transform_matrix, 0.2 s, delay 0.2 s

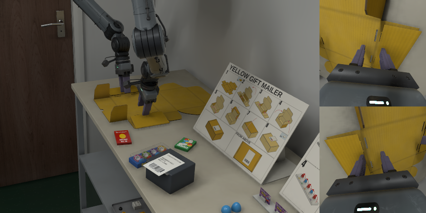R 168 -66 42, 0 34 -94, -1 94 34, 45. L 170 164 27, 0 -33 -94, -1 94 -33, 44. Base. Camera -462 -1616 863, 37 82 -44, 92 -40 4
right matrix: -1.000 -0.005 -0.003 0.168 -0.006 0.941 0.338 -0.066 0.001 0.338 -0.941 0.042; gripper: 0.045
left matrix: -1.000 -0.008 0.002 0.170 -0.008 0.944 -0.331 0.164 0.000 -0.331 -0.944 0.027; gripper: 0.044
base: 0.000 0.000 0.000

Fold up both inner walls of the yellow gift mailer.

right matrix: -1.000 -0.004 -0.002 0.167 -0.004 0.940 0.341 -0.066 0.001 0.341 -0.940 0.080; gripper: 0.044
left matrix: -1.000 -0.007 -0.001 0.168 -0.006 0.940 -0.342 0.164 0.003 -0.342 -0.940 0.064
